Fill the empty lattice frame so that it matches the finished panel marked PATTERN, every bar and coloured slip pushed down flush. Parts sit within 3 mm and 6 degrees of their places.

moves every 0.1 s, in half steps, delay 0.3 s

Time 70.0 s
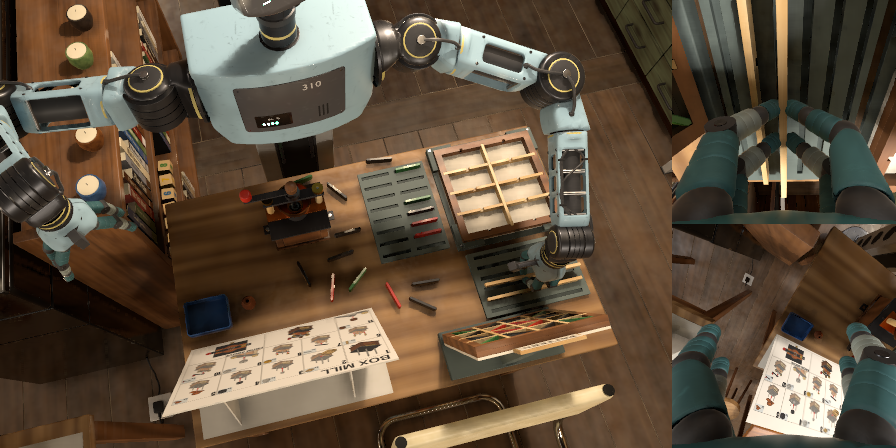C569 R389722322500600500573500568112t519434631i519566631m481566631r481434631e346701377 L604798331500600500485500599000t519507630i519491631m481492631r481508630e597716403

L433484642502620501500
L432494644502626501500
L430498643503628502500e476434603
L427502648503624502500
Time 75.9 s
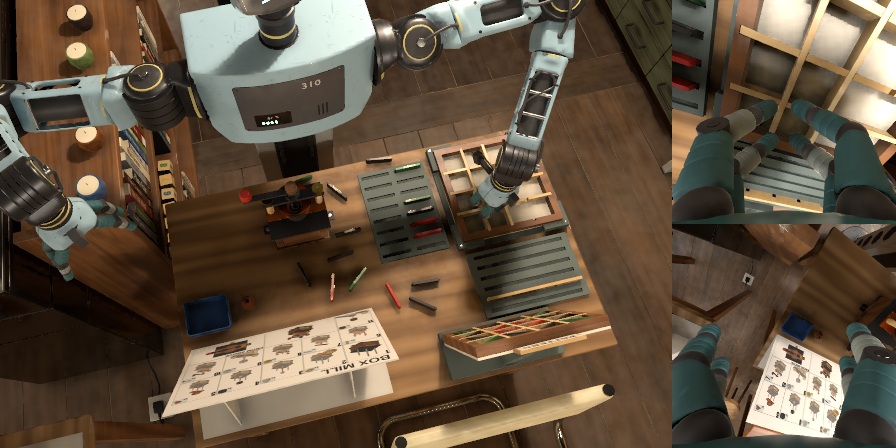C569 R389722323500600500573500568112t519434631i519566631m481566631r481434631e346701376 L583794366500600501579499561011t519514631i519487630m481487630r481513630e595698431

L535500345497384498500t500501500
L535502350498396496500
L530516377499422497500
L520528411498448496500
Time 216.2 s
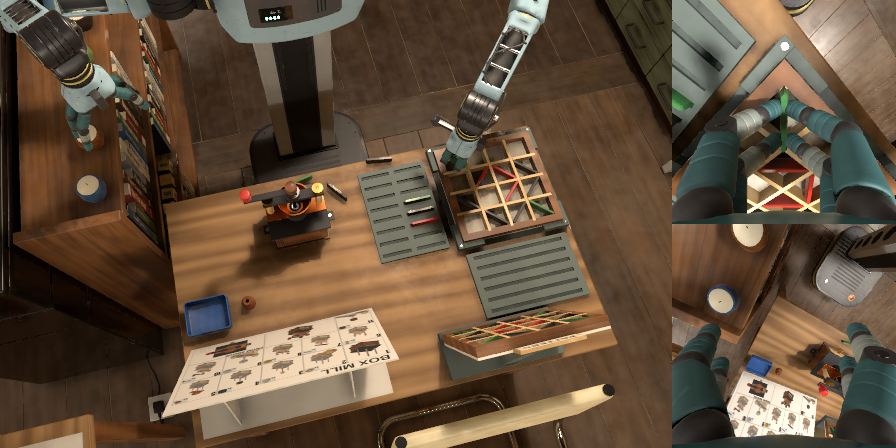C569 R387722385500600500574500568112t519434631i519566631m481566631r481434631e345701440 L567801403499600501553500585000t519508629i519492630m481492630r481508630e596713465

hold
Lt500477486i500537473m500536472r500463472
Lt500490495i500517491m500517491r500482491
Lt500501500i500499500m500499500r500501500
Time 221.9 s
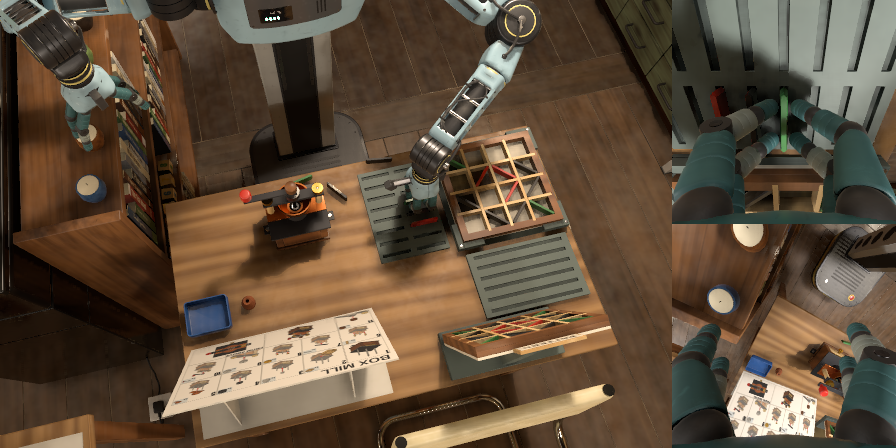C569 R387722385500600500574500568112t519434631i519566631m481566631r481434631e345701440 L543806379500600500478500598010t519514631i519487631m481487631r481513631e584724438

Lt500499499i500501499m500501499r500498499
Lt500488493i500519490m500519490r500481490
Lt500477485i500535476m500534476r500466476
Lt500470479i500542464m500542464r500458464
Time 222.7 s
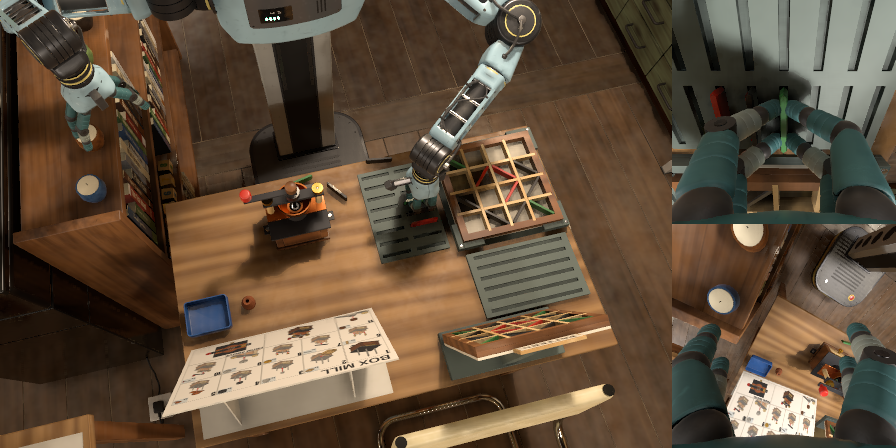C569 R387722385500600500574500568112t519434631i519566631m481566631r481434631e345701440 L543806379500600500478500598000t519507629i519492630m481492630r481508630e584724438

hold
L501482503
L504462500500496500500
L519436493499484502500
L542424481498468503500
L580432462496442507500e518468516
L611452446495420509500
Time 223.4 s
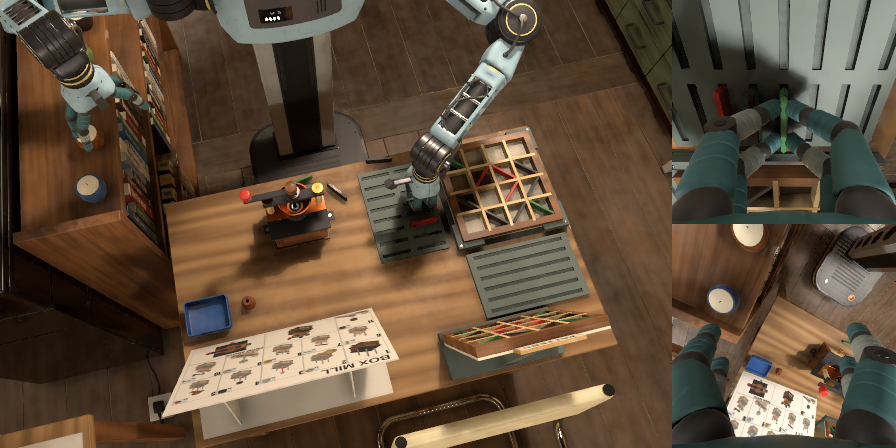C569 R387722385500600500574500568112t519434631i519566631m481566631r481434631e345701440 L543803379500600500478500598000t519507629i519492630m481492630r481508630e585723438

L634474434492406509500
L640494433490406508500
L616516444492424505500
L582532461493448503500
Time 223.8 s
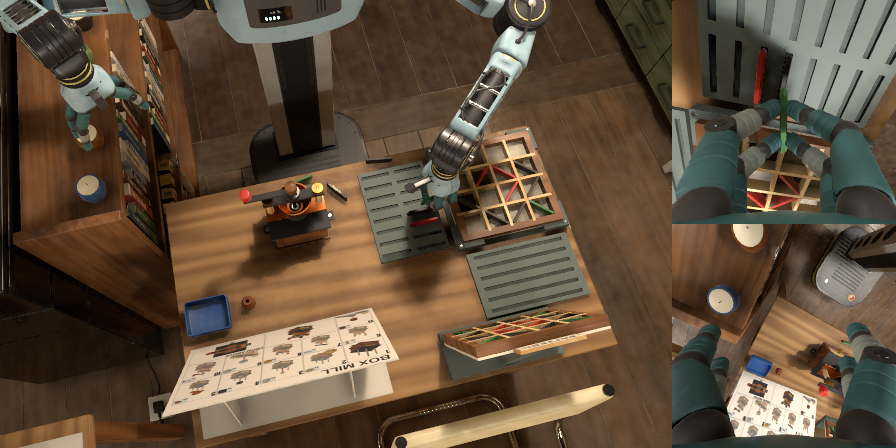C569 R387722386500600500574500568112t519434631i519566631m481566631r481434631e345701440 L556792372497600497447501584000t519507629i519492630m481492630r481508630e588718441

L547532477496472500500
L522522490
hold
hold
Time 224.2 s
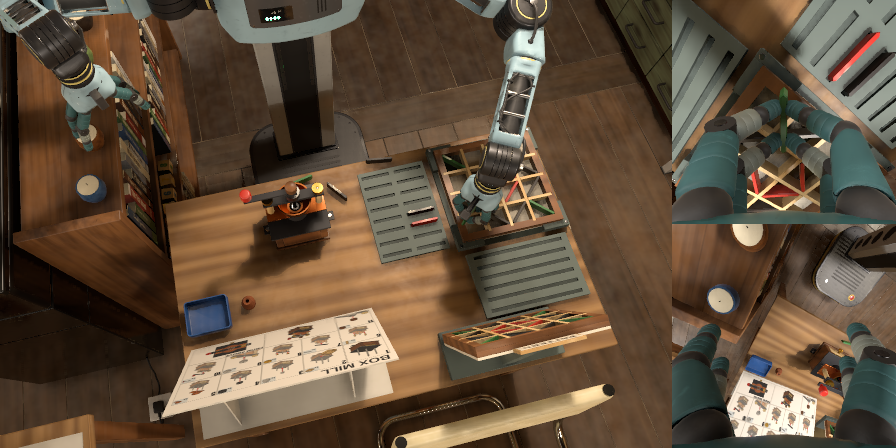C569 R387722385500600500574500568112t519434631i519566631m481566631r481434631e345701440 L573794364495600493419501558000t519507629i519492630m481492630r481508630e588719441

hold
hold
L501502503
L501506503
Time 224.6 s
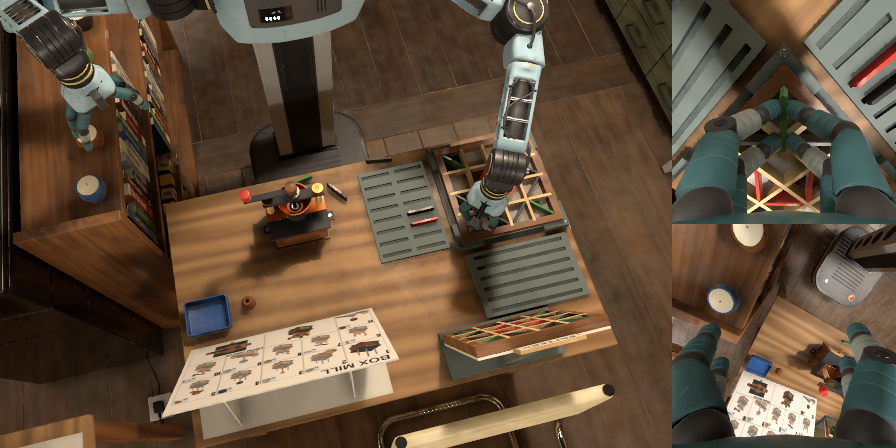C569 R387722385500600500574500568112t519434631i519566631m481566631r481434631e345701440 L576797362496600491416502554000t519507629i519492630m481492630r481508630e587720440

L501510503
L501514503
L501514503
L502510504
L503506507
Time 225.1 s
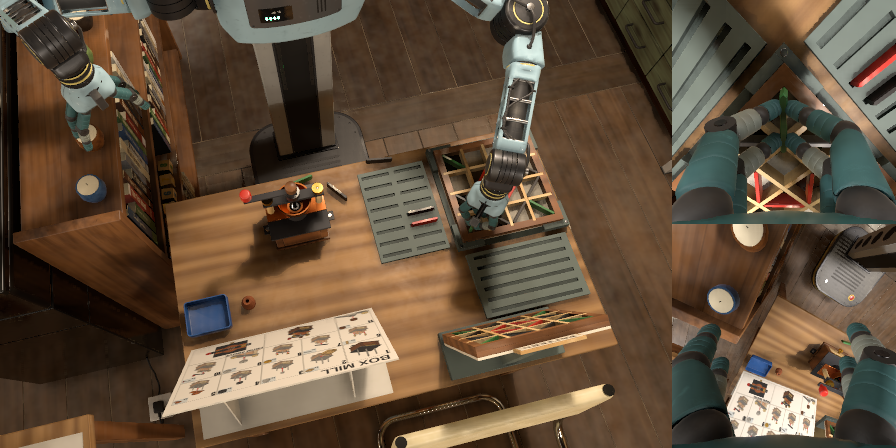C569 R387722385500600500574500568112t519434631i519566631m481566631r481434631e345701440 L576798362497600491416502554000t519507629i519492630m481492630r481508630e587720440

L503504507504498498500t500474483i500541464m500541464r500460466
L502502504508498495500
L500504500510500495500
L497506498510500495500
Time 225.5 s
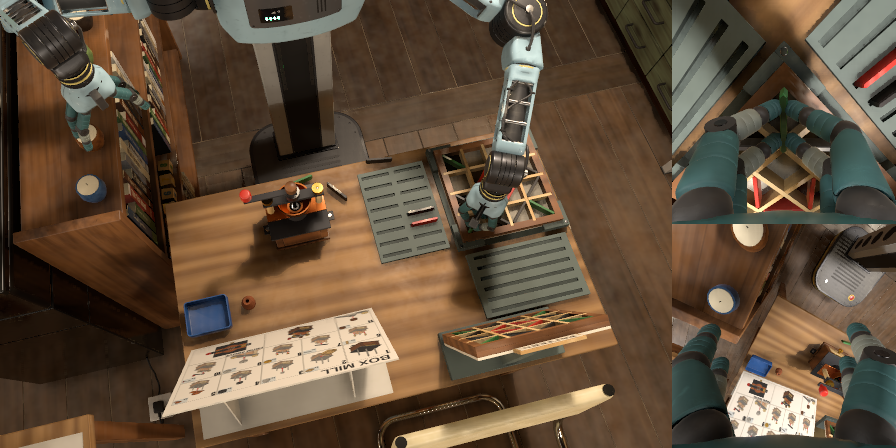C569 R387722385500600500574500568112t519434631i519566631m481566631r481434631e345701440 L576800363497600491416502554000t519507629i519492630m481492630r481508630e586721440

L498506499508500495500
L498504499505500496500
L499502502504500498500
hold
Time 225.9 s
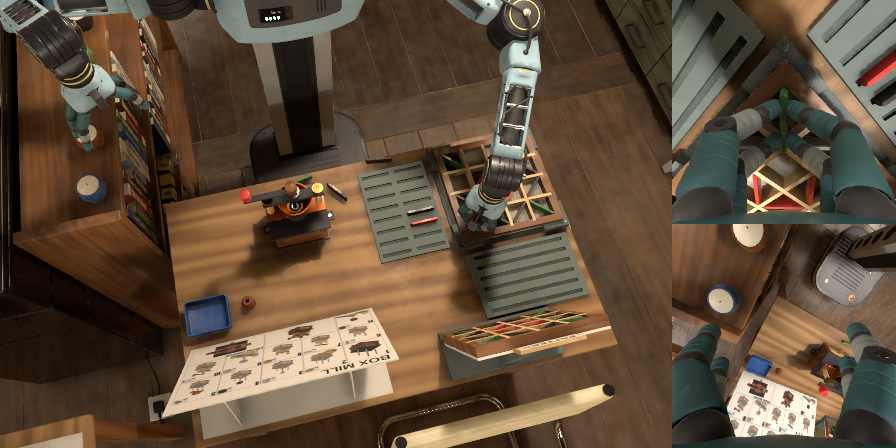C569 R387722385500600500574500568112t519434631i519566631m481566631r481434631e345701440 L576801363499600497415501553000t519508629i519492630m481492630r481508630e584722437

hold
hold
Lt500480489i500534476m500534476r500467477
Lt500493497i500513494m500513494r500488494
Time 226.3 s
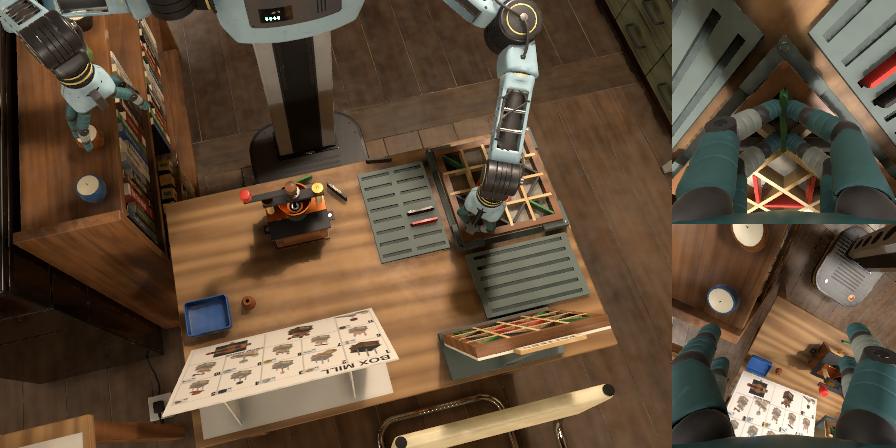C569 R387722385500600500574500568112t519434631i519566631m481566631r481434631e345701440 L576801362501600499415501553000t519508629i519492630m481492630r481508630e583722436

Lt500501500i500499500m500499500r500501500
Lt500503500i500497500m500497500r500503500
Lt500504500i500495500m500495500r500504500
hold
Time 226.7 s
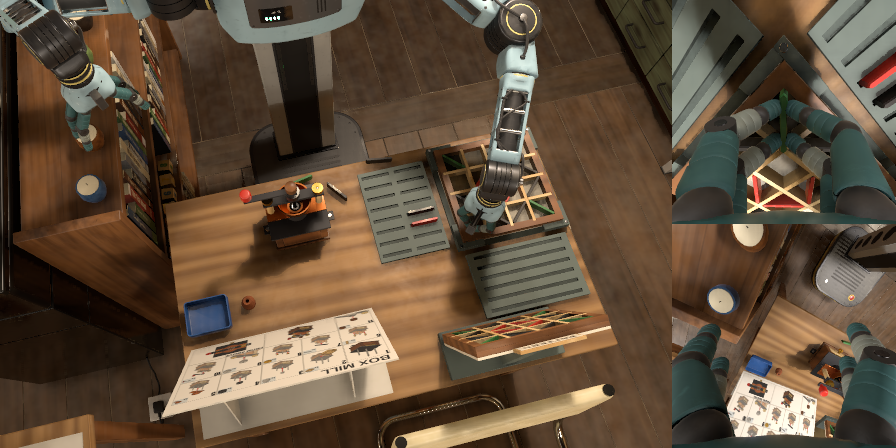C569 R387722385500600500574500568112t519434631i519566631m481566631r481434631e345701440 L576801362501600499415501553001t519508630i519491630m481491630r481508630e583722435

Lt500503500m500497500r500504500
Lt500503500i500496500m500497500
Lr500504500
Lt500501500m500497500
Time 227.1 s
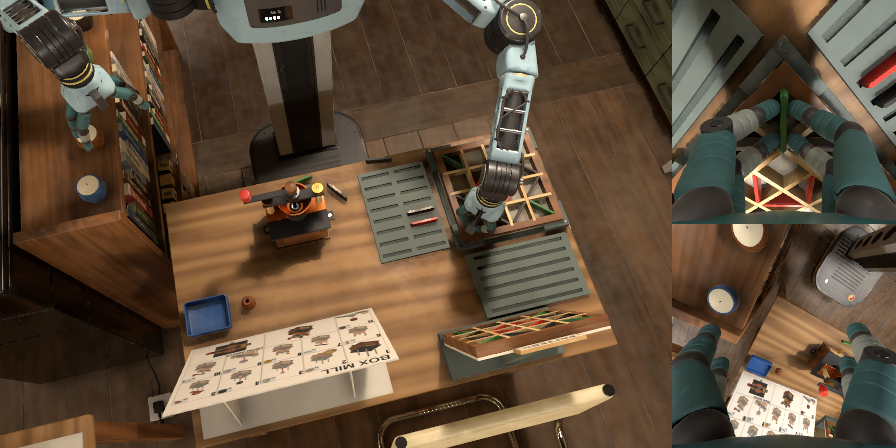C569 R387722386500600500574500568112t519434631i519566631m481566631r481434631e345701440 L576801362501600499415501553008t518512630i519488630m481488630r481511630e583722435

Lr500504501
Li500498501
Li500500501
Lt500499500m500499501
Lm500500501
Lm500501500r500502501
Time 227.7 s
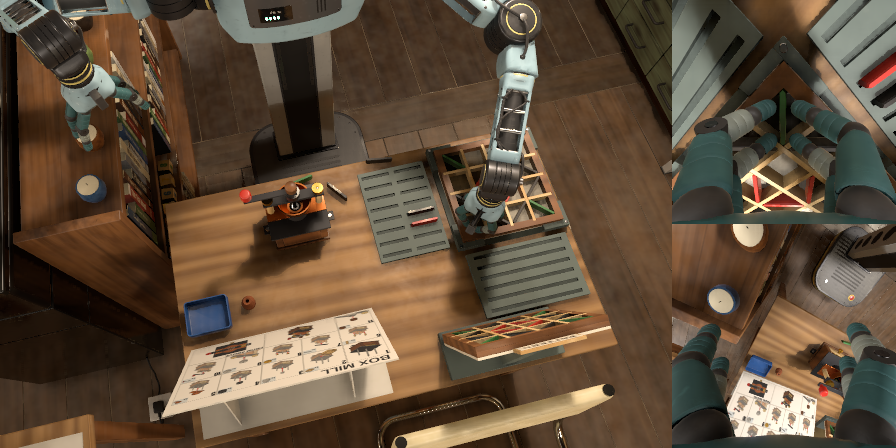C569 R387722385500600500574500568112t519434631i519566631m481566631r481434631e345701440 L576801362501600499415501553013t518514630i519485630m481485630r481514629e583722435

Li500501500
Lm500501500
L501500503m500501500r500501501
L499488502
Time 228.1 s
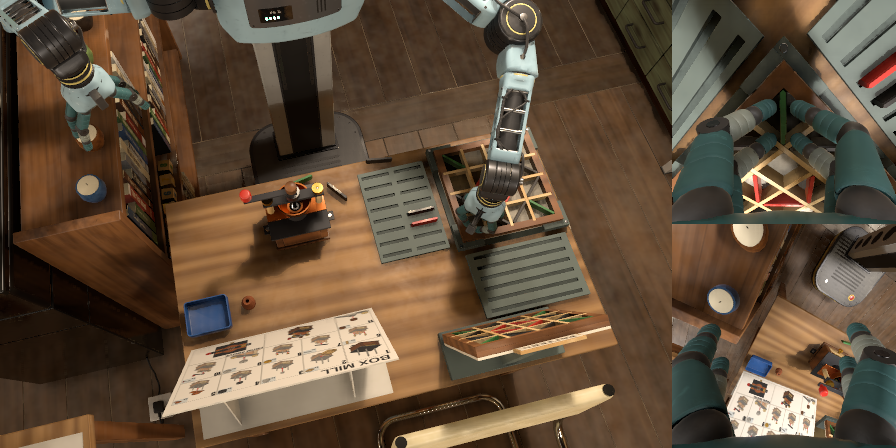C569 R387722385500600500574500568112t519434631i519566631m481566631r481434631e345701440 L576801362501600499415501553011t518513630i519485631m481485630r481515630e583722435

L495478504
L487478511t500501500i500499500m500499500
L478488517502500501500t500502501i500498500
L481506516t500503501m500498500r500501500
L487518511
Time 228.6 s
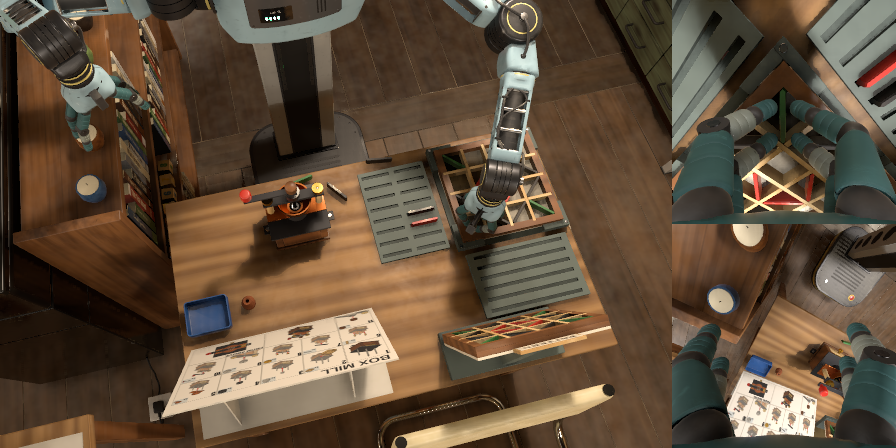C569 R387722385500600500574500568112t519434631i519566631m481566631r481434631e345701440 L576800362501600499416501553011t518513630i519486631m481486630r481515631e584721436

L495520504t500502501m500499501e494504494
L499516502m500499501e495500492
Li500499500
L501506503
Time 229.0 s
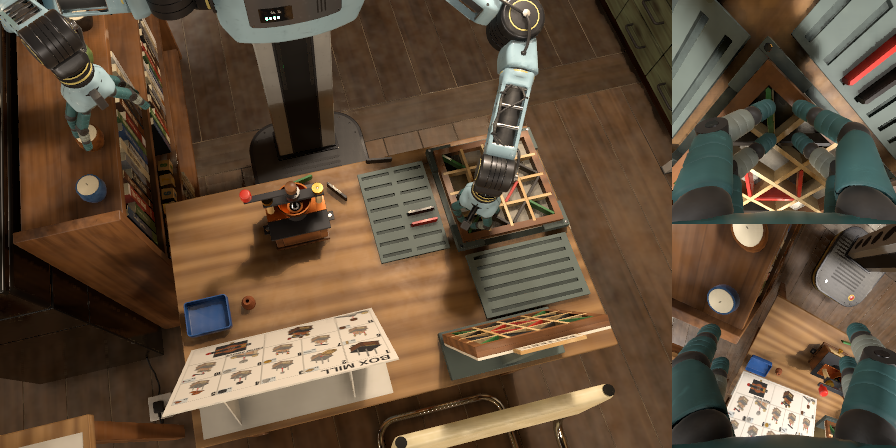C569 R387722386500600500574500568112t519434631i519566631m481566631r481434631e345701440 L572800364500600500415501553015t518516630i519484631m481484630r481516631e584722437

hold
hold
L500490504
L494474510500502500500m500499500
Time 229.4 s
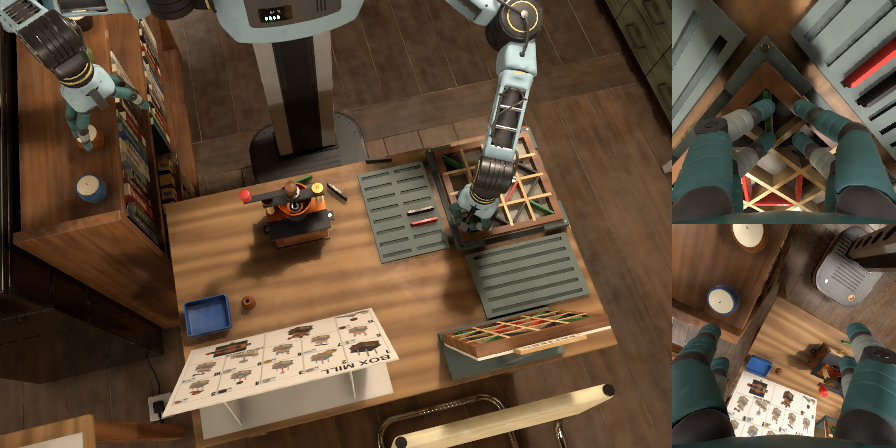C569 R387722386500600500574500568112t519434631i519566631m481566631r481434631e345701440 L572801364500600500415501553016t518516631i519484631m481484631r481516631e584721436

L469460528500512500500
L439456554500526500500t500497500i500503500m500503500r500497500
L410466578500542500500t500494498i500508498m500509497r500491497
L390480595500556500500t500498500i500503500m500503500r500497500
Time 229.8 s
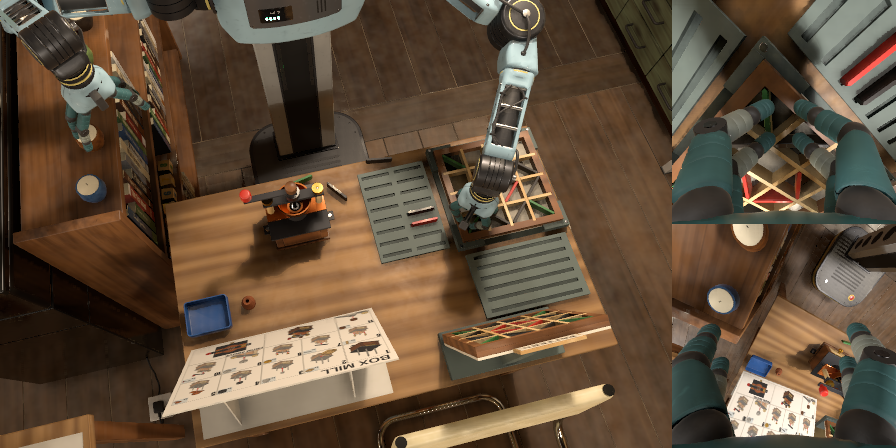C569 R387722385500600500574500568112t519434631i519566631m481566631r481434631e345701440 L571798366500600500416501555017t518516631i519483631m481483631r481516631e586720438

L379492602502566501500t500493497i500509496m500510496r500490496
L375498604503572502500t500501501i500498501m500498501r500502501e508498517
L374500606503576502500e503500507
L373500608502576501500
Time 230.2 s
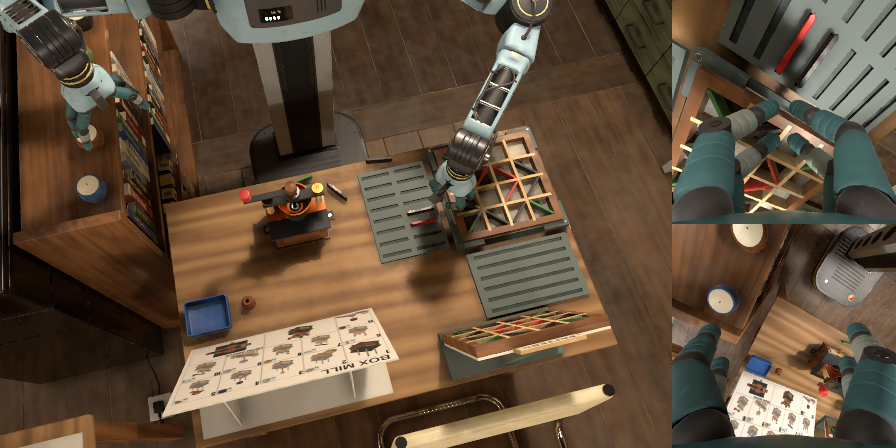C569 R387722386500600500574500568112t519434631i519566631m481566631r481434631e345701440 L557794377501600499431502572008t518513630i519488630m481489630r481511630e589718443

L375502609502570501500
L381508603502562501500
L405522582502546501500
L431536559502530501500
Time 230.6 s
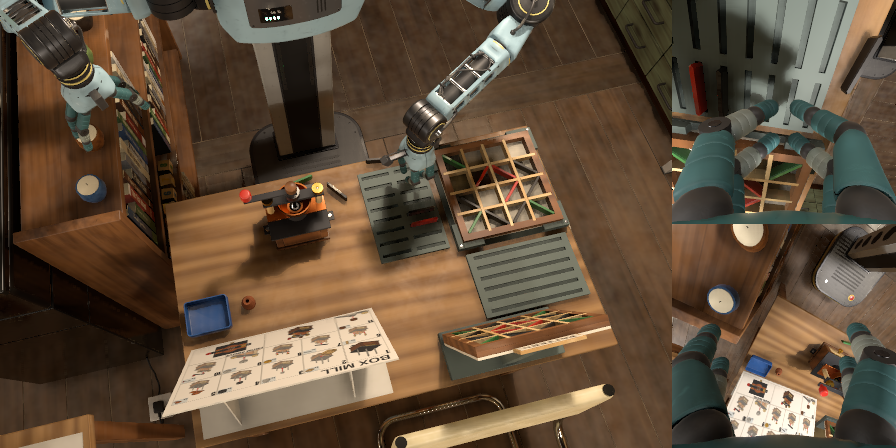C569 R387722385500600500574500568112t519434631i519566631m481566631r481434631e345701440 L537794393501600499466501594010t518513631i519487631m481488630r481512630e590718445

L463534534502516501500
L482524517
hold
hold
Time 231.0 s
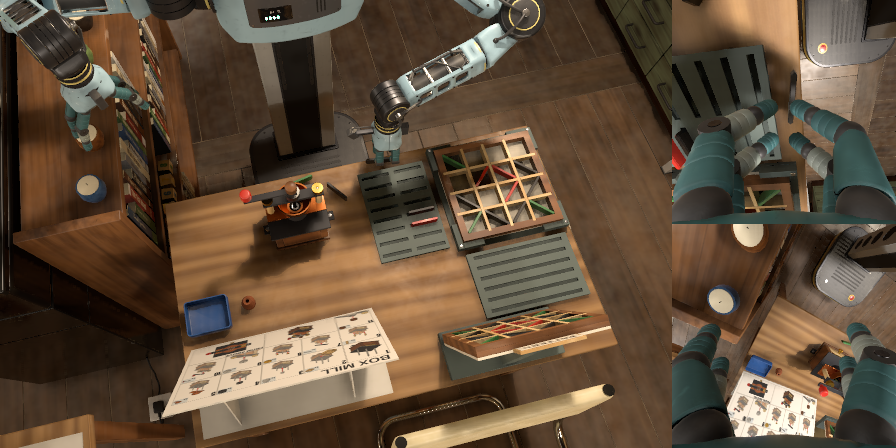C569 R387722385500600500574500568112t519434631i519566631m481566631r481434631e345701440 L522798406501600499491501600011t518513631i519486631m481487631r481513631e587723442

hold
hold
L501512503501500503500
L501524503
L501532503
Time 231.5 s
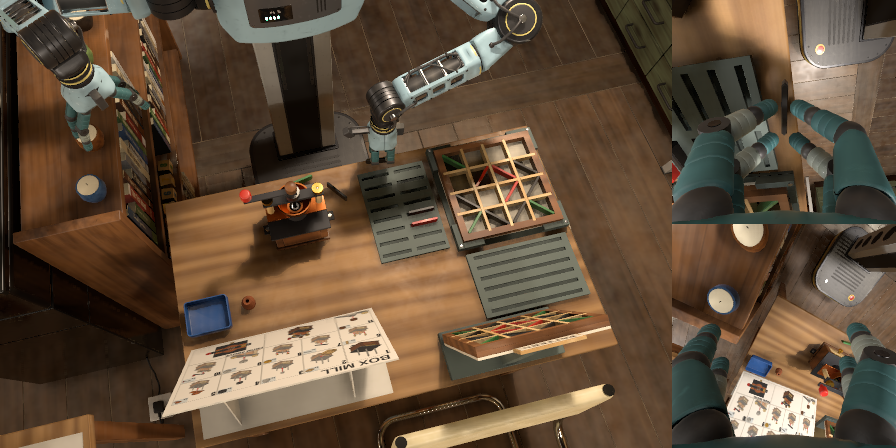C569 R387722385500600500574500568112t519434631i519566631m481566631r481434631e345701440 L520800407501600500493500600011t518513631i519486631m481487631r481513631e586725441

L501532503
L499528502
L499520502
hold
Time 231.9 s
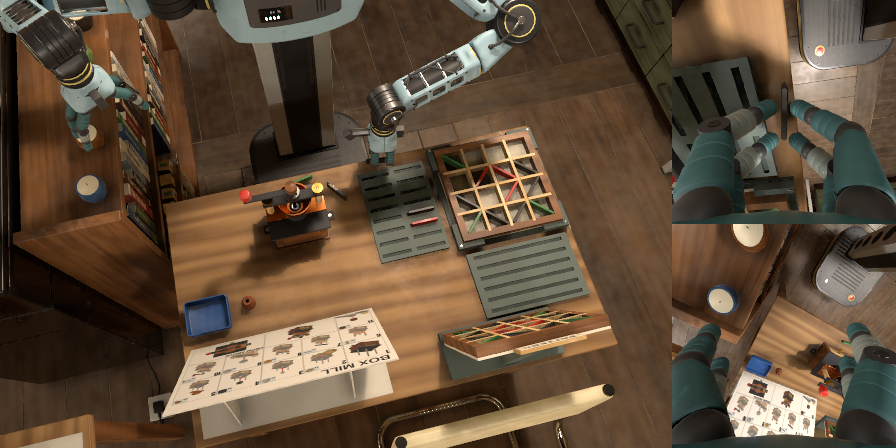C569 R387722385500600500574500568112t519434631i519566631m481566631r481434631e345701440 L520803407500600500493500600011t518513631i519486631m481487631r481513631e585726441

hold
hold
Lt500495500i500504500m500504500r500496500
hold
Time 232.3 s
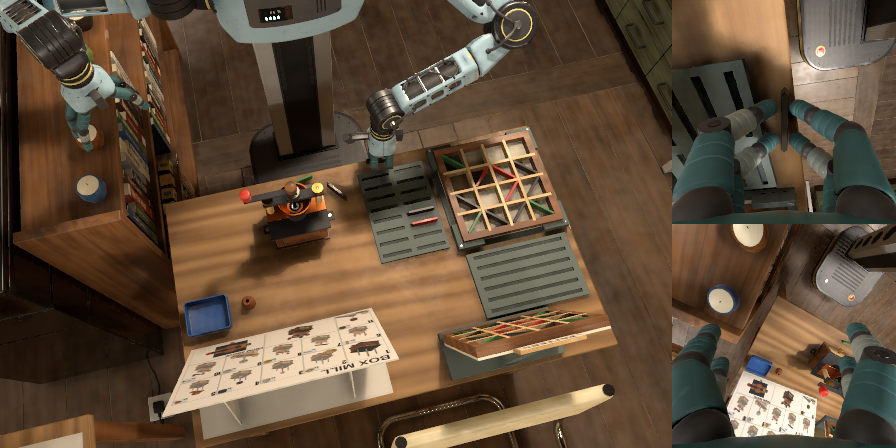C569 R387722385500600500574500568112t519434631i519566631m481566631r481434631e345701440 L520807407500600500493500600011t518513631i519486631m481487631r481513631e584728441

Lt500495500i500504500
Lt500499500i500499500
Lt500488494i500517492m500517492r500484492
Lt500477486i500533478m500533478r500468479
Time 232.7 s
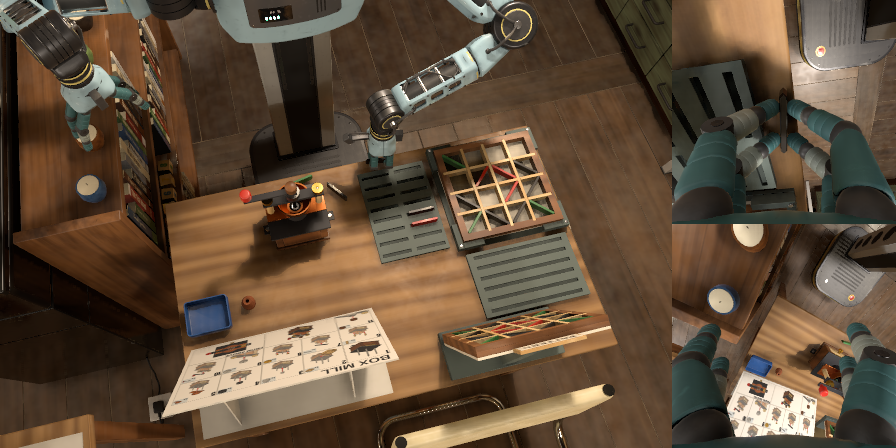C569 R387722385500600500574500568112t519434631i519566631m481566631r481434631e345701440 L520807407500600500493500600005t518510631i519489631m481489631r481511631e585728441

Lt500471479i500542465m500541465r500459466
Lm500540466
Lt500473481i500541466r500461467
hold
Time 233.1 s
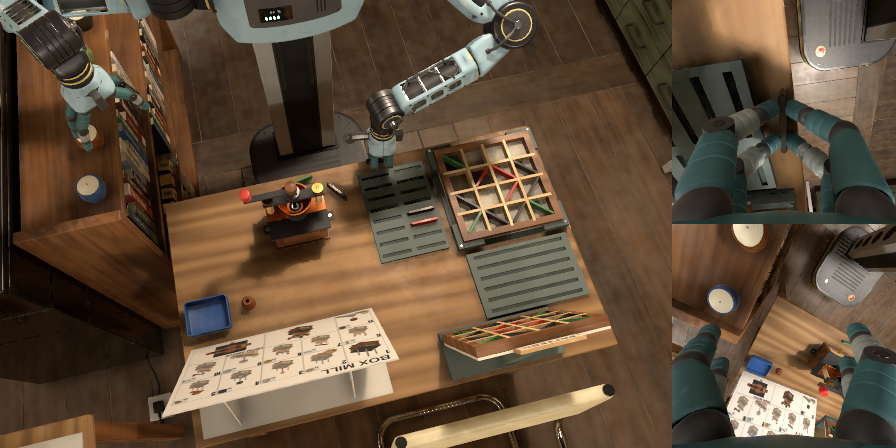C569 R387722385500600500574500568112t519434631i519566631m481566631r481434631e345701440 L520807407500600500493500600000t518507630i519490630m481492630r481508630e585728441

hold
L502480501e505486496
L504460500
L522434495498490499500
L546422486499476497500
L585428472500454496500
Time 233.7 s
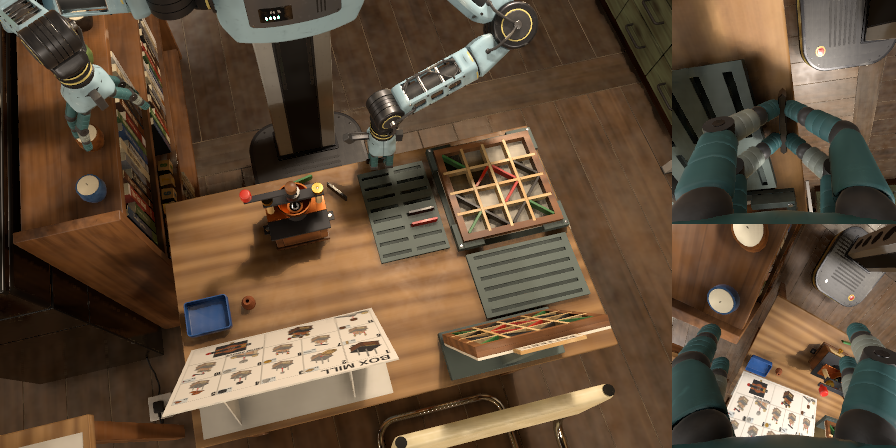C569 R387722385500600500574500568112t519434631i519566631m481566631r481434631e345701440 L520806407499600500493500600000t518506629i519490630m481492630r481508630e585726441

L621446459501434494500
L648468450502418492500
L661486444504410490500
L664496443505410491500e515478533
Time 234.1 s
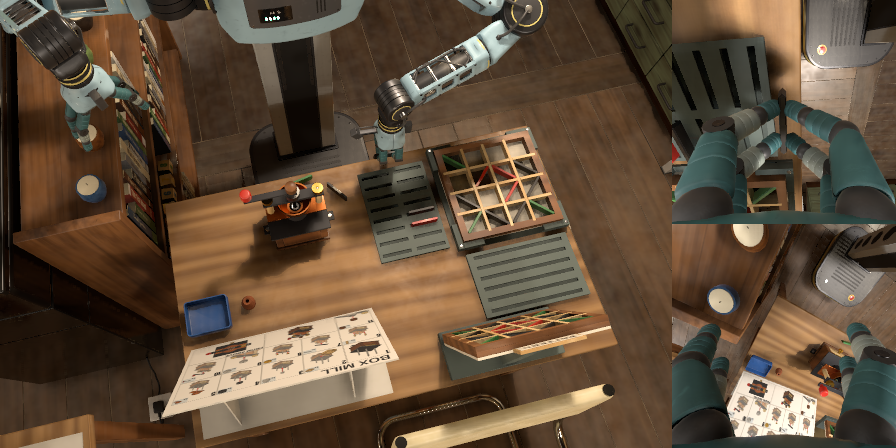C569 R387722385500600500574500568112t519434631i519566631m481566631r481434631e345701440 L529794404501600500477501597000t518506629i519490630m481492630r481508630e591719447

L657504446504418493500e509482520
L629520457501436494500
L593534470500456496500
L554534484
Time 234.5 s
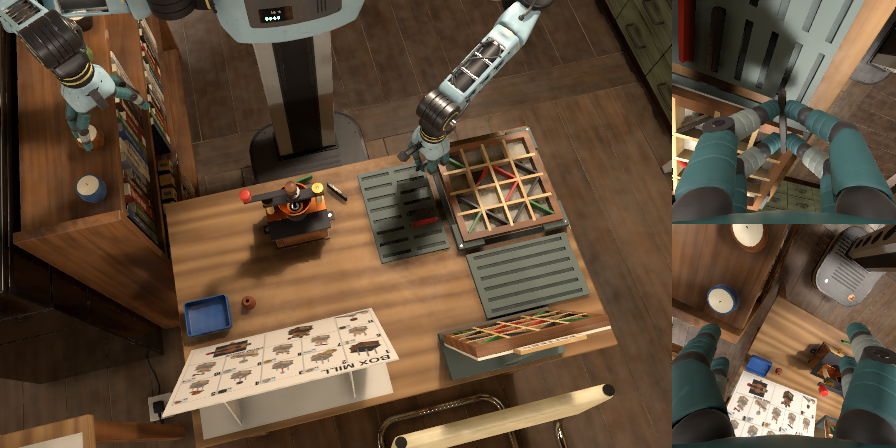C569 R387722385500600500574500568112t519434631i519566631m481566631r481434631e345701440 L554792395504600504434500575000t518506629i519490630m481492630r481508630e594715454

L526524492499490497500t500474483m500540466
hold
hold
hold
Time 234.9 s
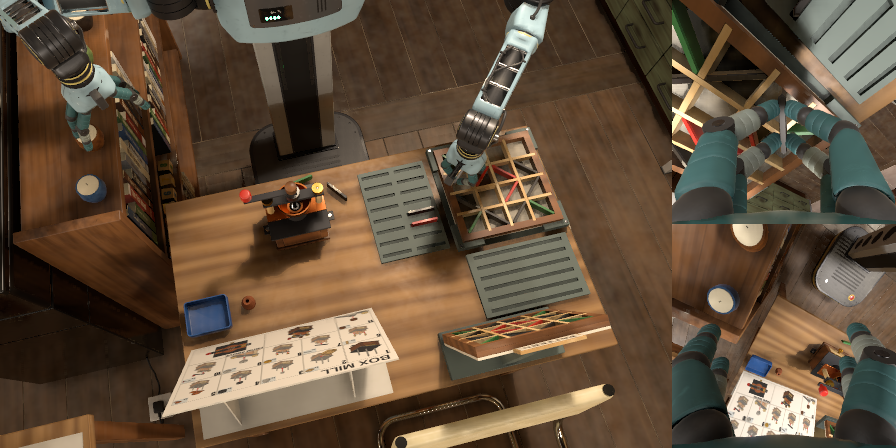C569 R387722385500600500574500568112t519434631i519566631m481566631r481434631e345701440 L569796390504600506418500557000t518506629i519490630m481492630r481508630e594716454

hold
L499502502
L499508502
L499512502
L499514502
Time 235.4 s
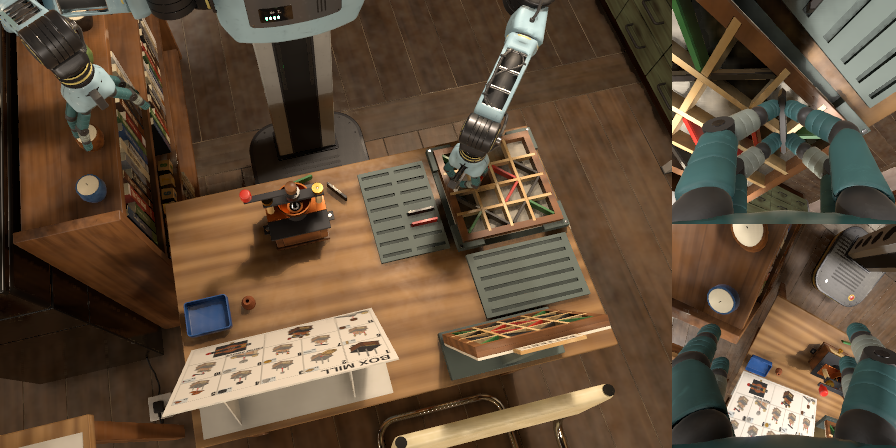C569 R387722385500600500574500568112t519434631i519566631m481566631r481434631e345701440 L570797390505600506417501556000t518506630i519490630m481492630r481508630e593716453

L500512500
L498508499
L497504498498500499500
L498504499494500501500
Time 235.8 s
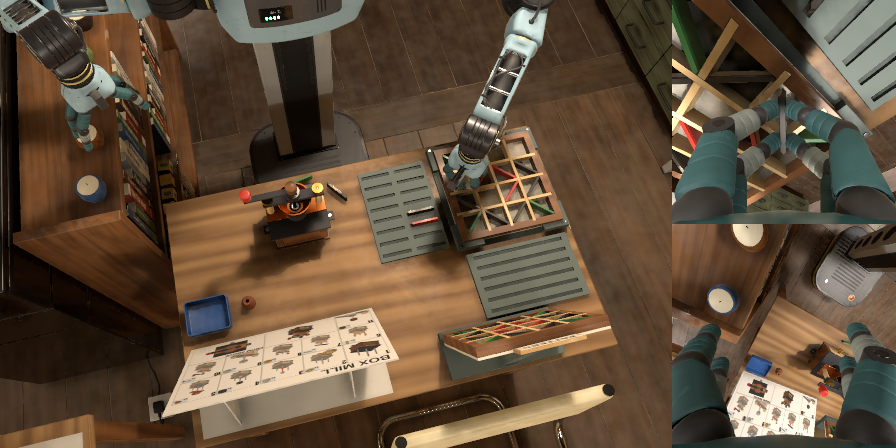C569 R387722385500600500574500568112t519434631i519566631m481566631r481434631e345701440 L570799390505600506417501556000t518506630i519490630m481492630r481508630e593717453

L499504502491500504500
L501504503489500507500
L502504504489500507500
L502504504
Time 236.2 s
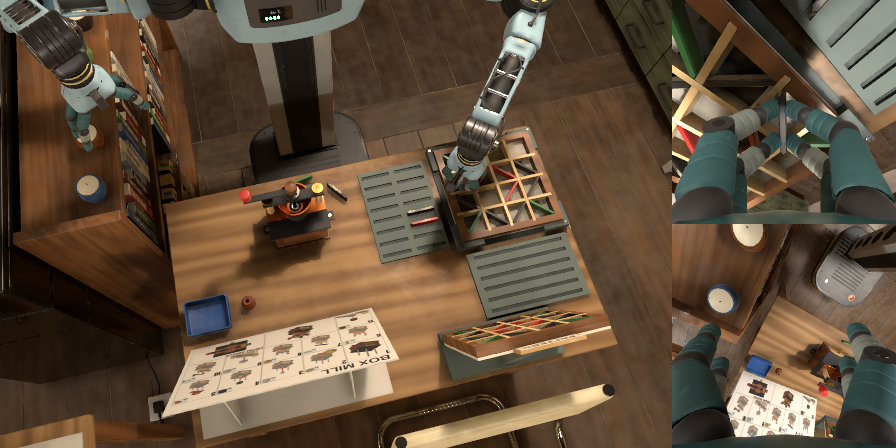C569 R387722385500600500574500568112t519434631i519566631m481566631r481434631e345701440 L569800389505600505417502556000t518506630i519491630m481492630r481508630e593717453

L502504504495500504500
hold
hold
hold
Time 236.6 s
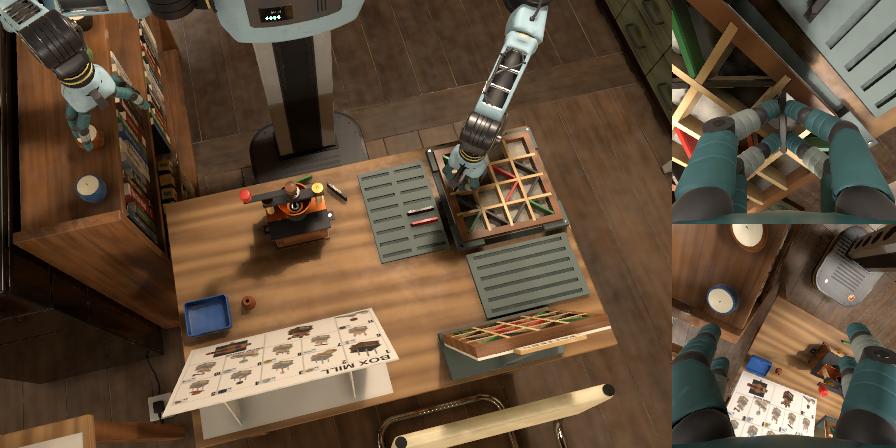C569 R387722386500600500574500568112t519434631i519566631m481566631r481434631e345701440 L570801389502600499417502556000t518506630i519491630m481492630r481508630e594717456

Lt500478486i500537472m500536472r500465473
Lt500490495i500518491m500517491r500483491
Lt500501500i500499500m500499500r500501500
Lt500503500i500497500m500497500r500503500
Lt500504500i500495500m500496500r500504500
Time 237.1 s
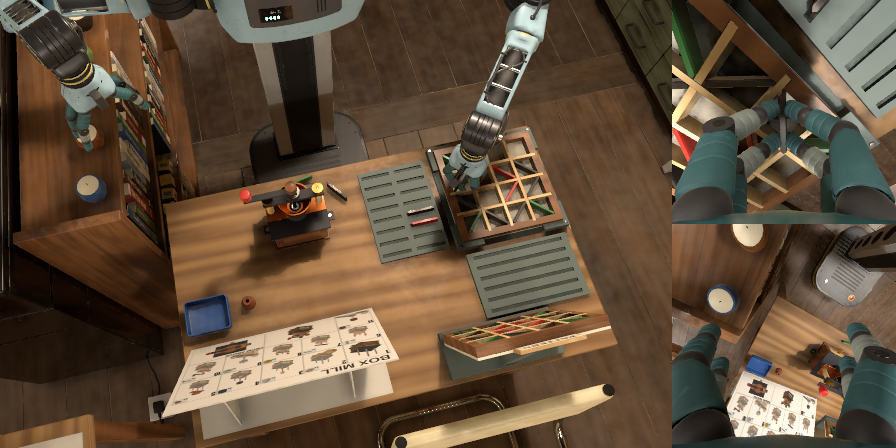C569 R387722385500600500574500568112t519434631i519566631m481566631r481434631e345701440 L570801389501600498417502556000t518507630i519490630m481492630r481508630e594717457

Lt500507500i500494500m500494500r500505500
Lt500508501i500493501m500493501r500507501
Lt500509502i500492501m500492501r500508501
Lt500507502i500494501r500507501
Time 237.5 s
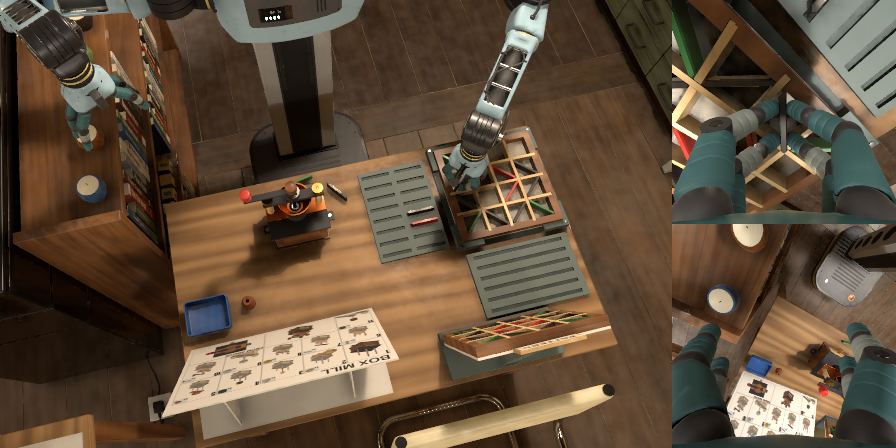C569 R387722386500600500574500568112t519434631i519566631m481566631r481434631e345701440 L570801390501600498417502556006t518510629i519488630m481489630r481511630e594717457

Lt500506502i500498501m500494502r500507502
Li500502501r500507502
Li500503500m500497501
hold
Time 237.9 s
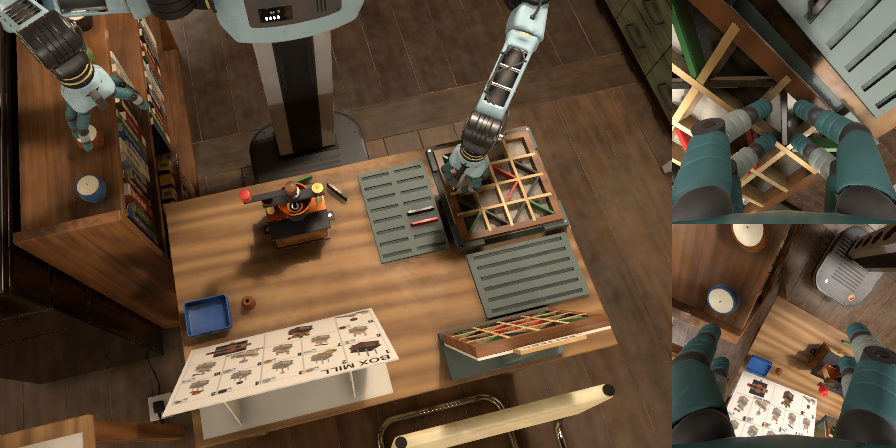C569 R387722385500600500574500568112t519434631i519566631m481566631r481434631e345701440 L570801389501600498417502556020t518517630i519480631m481483630r481516630e594717457

Lt501502501
Lm500500501
Lt501501501
L499500502t500501501m500501500r500502502
L501488503
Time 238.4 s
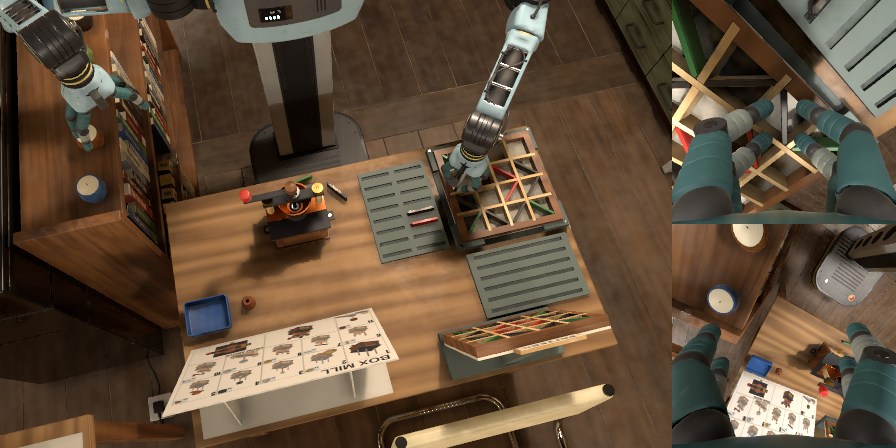C569 R387722386500600500574500568112t519434631i519566631m481566631r481434631e345701440 L570801389501600498417502556020t519519631i519483631m481480632r481519631e594717457

L506482499t500500501m500502499r500500501
L517482492502500501500t500498499m500502499r500499500
L523492489r500497499
L520508491m500502500r500497499
L513518494502500501500r500497499
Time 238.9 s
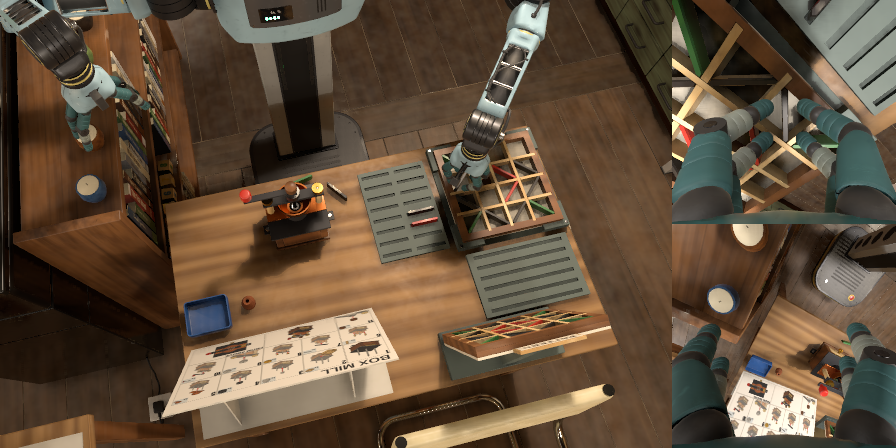C569 R387722385500600500574500568112t519434631i519566631m481566631r481434631e345701440 L571799389501600499417501556020t519519632i519483631m481482631r481520632e594716457

L506520499m500501500
L502514501
hold
L501506503
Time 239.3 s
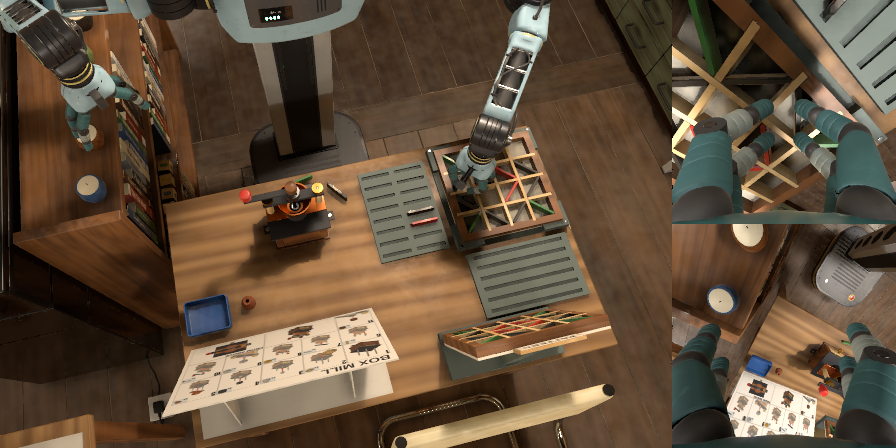C569 R387722385500600500574500568112t519434631i519566631m481566631r481434631e345701440 L573801387500600500417500556018t519517631i519483631m481483631r481517631e594717455

hold
hold
L498486499498502499500r500501501
L489468491498508499500
L457458462498534499500
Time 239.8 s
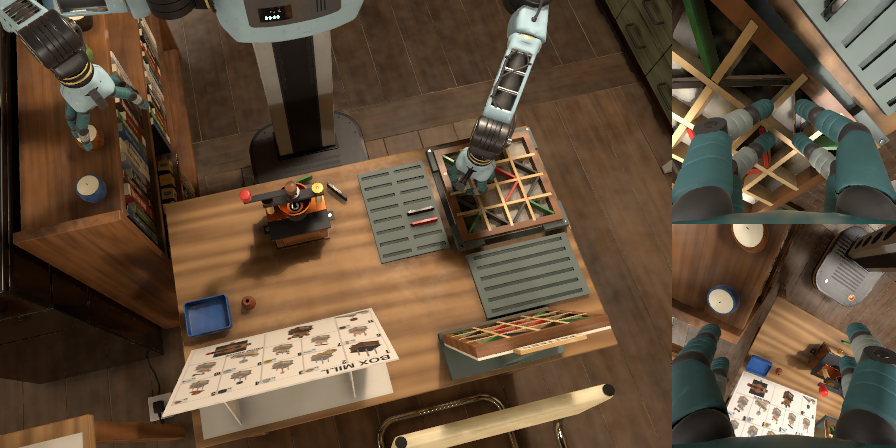C569 R387722386500600500574500568112t519434631i519566631m481566631r481434631e345700440 L573801387500600500417500556018t519517631i519483631m481484631r481516630e594717455

L420458432500564500500t500496500i500504500m500504500r500496500e473500425
L387470405500592500500t500493497i500511496m500511496r500488495
L374486395500606500500t500496500i500504500m500503500r500497500
L389510409500592500500t500492497i500512495m500512495r500487495
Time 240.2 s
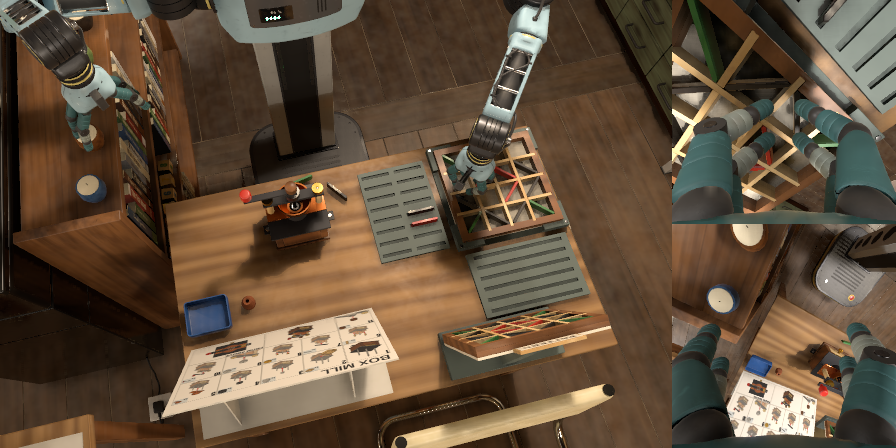C569 R387722385500600500574500568112t519434631i519566631m481566631r481434631e345701440 L571798385500600500421500561018t519517631i519483631m481484631r481517631e594717454

L417528433498566499500t500502501i500497501m500497501r500503501
L450528463497538501500t500494498i500510496m500510496r500490496
L477520484t500504502i500494503m500495503r500506503
Lr500505502
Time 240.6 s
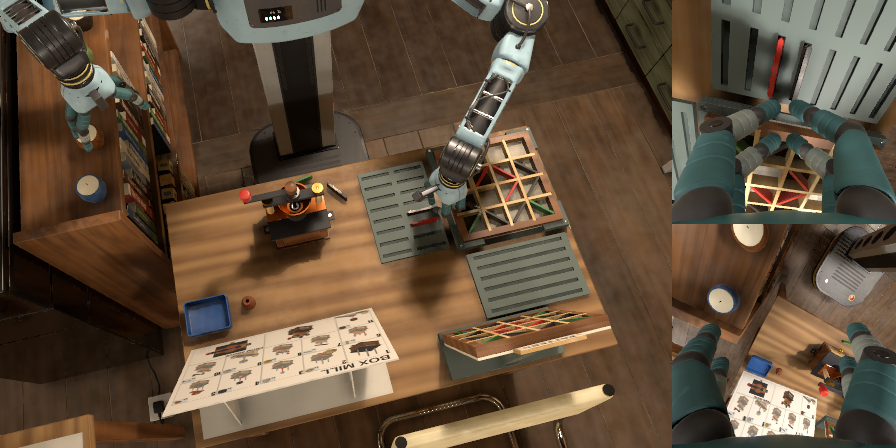C569 R387722385500600500574500568112t519434631i519566631m481566631r481434631e345700440 L553795369500600501462499592005t519511630i519490629m481490629r481509630e585719436

hold
Li500497501
hold
L501500503m500499500
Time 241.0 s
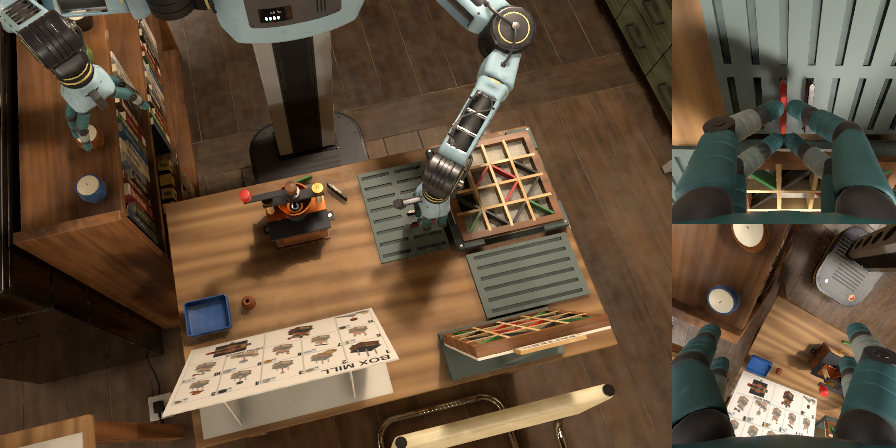C569 R387722386500600500574500568112t519434631i519566631m481566631r481434631e345701440 L547799364500600500478500597005t519511630i519491630m481491630r481510630e579722430

hold
L501506503
L499520502
L499530502
L499532502
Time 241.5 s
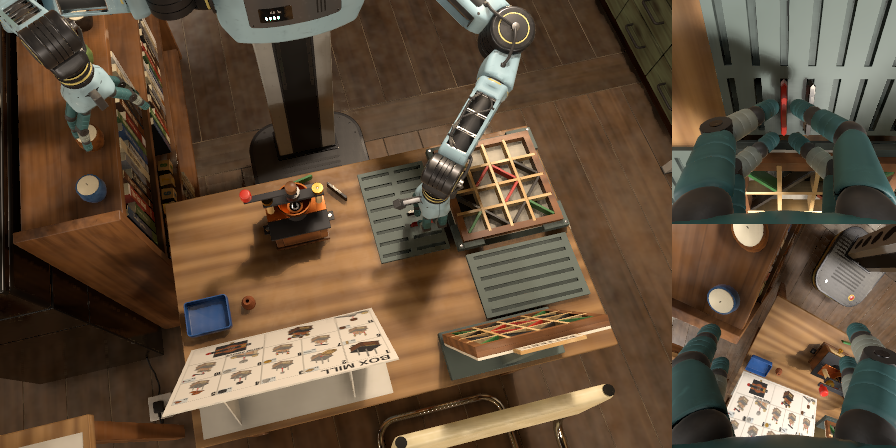C569 R387722385500600500574500568112t519434631i519566631m481566631r481434631e345701440 L547799364500600500478500597009t519513631i519488631m481488631r481512631e579722430

L501528503
L501522503
L502514501
hold
